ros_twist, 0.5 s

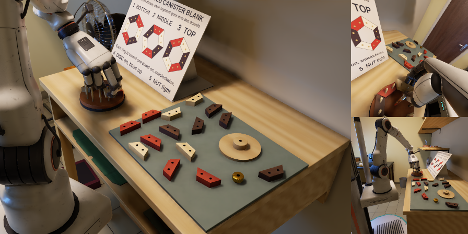R 468 136 71, 16 -4 -99, -17 -99 1, 21, tips 21 46 176, 34 88 178, 9 89 177, -15 61 79, -31 60 72. Base. Camera -276 -559 661, 70 42 -57, 52 -85 2

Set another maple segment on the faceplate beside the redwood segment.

twist: {linear: {x: -0.001, y: 0.000, z: -0.024}, angular: {x: 0.00, y: 0.00, z: 0.00}}
gripper: {position: 0.006}
thumb: {thumb_x: 0.000, thumb_y: 0.000, thumb_z: 0.000}
index: {index_x: 0.000, index_y: 0.000, index_z: 0.000}
middle: {middle_x: 0.000, middle_y: 0.000, middle_z: 0.000}
ring: {ring_x: 0.000, ring_y: 0.000, ring_z: 0.000}
little: {little_x: 0.000, little_y: 0.000, little_z: 0.000}
cmd_vel: {linear: {x: 0.000, y: 0.000}, angular: {z: 0.000}}
